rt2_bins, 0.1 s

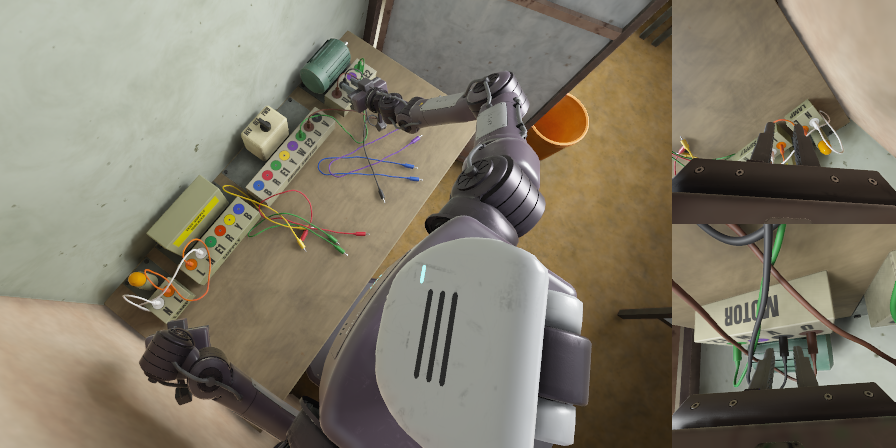R 525 -570 901, 83 -25 -50, 29 96 1, 24. L 387 248 1050, 21 0 -98, 68 71 15, 24. Base. Camera 173 60 1939, 11 -23 -97, -80 -59 5

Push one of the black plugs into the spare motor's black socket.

0 115 133 136 138 132 126 200 128 128 128 128 128 128 200 128 128 128
